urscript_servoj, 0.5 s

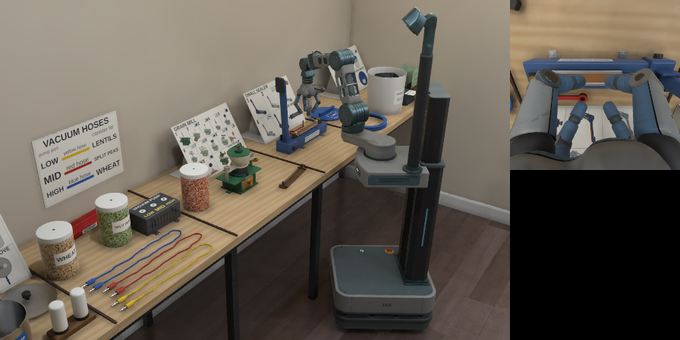R joints 42 15 18 97 0 66 -68, 392 -435 183, -1 1 -100, 98 18 -1, 46, tips 0 -33 158, 33 0 157, 0 33 157, -32 0 157. Torso joints 580. Base. Camera 550 2475 1280, 4 -89 -45, -100 -4 -1
servoj([0.7364, 0.2588, 0.3068, 1.6933, 0.0049, 1.1553, -1.1823])
rq_move(181)
set_thumb([0.000, -0.033, 0.158])
set_index([0.033, 0.000, 0.157])
set_middle([0.000, 0.033, 0.157])
set_ring([-0.032, 0.000, 0.157])
set_torso([0.580])
set_base([0.000, 0.000, 0.0000])

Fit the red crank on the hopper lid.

servoj([0.8035, 0.1634, 0.7881, 1.0978, -0.0029, 1.2590, -1.1384])
rq_move(180)
set_index([0.034, 0.000, 0.157])
set_middle([0.000, 0.034, 0.157])
set_ring([-0.033, 0.000, 0.157])
set_base([0.000, 0.000, -0.0002])
